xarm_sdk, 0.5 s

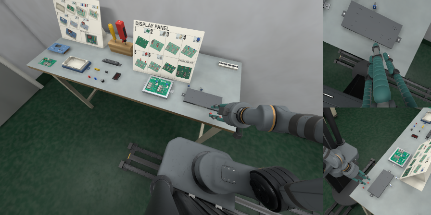R 357 9 60, 43 26 -87, 86 -41 30, 40. Base. Camera 1 190 635, 44 15 -88, 33 -94 0
arm.set_servo_cartesian([356.9, 8.9, 59.7, 160.9, -23.4, 72.2])
arm.set_gripper_position(265)
base.move(0.0, 0.0, 0.0)

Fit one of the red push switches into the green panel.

arm.set_servo_cartesian([358.2, 14.0, 58.6, 162.0, -16.3, 80.6])
arm.set_gripper_position(172)
